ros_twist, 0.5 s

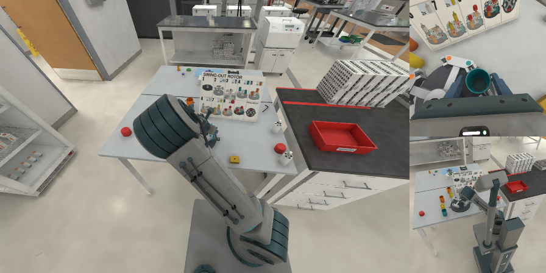R 561 181 91, 58 -27 -77, -42 -91 0, 66. Base. Head 6 50. Camera 1 159 689, 64 7 -77, 11 -99 0

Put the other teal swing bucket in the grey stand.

twist: {linear: {x: -0.019, y: 0.071, z: 0.124}, angular: {x: 0.00, y: 0.00, z: 0.55}}
gripper: {position: 0.066}
cmd_vel: {linear: {x: 0.000, y: 0.000}, angular: {z: 0.000}}
head: {pan: 0.00, tilt: 0.00}
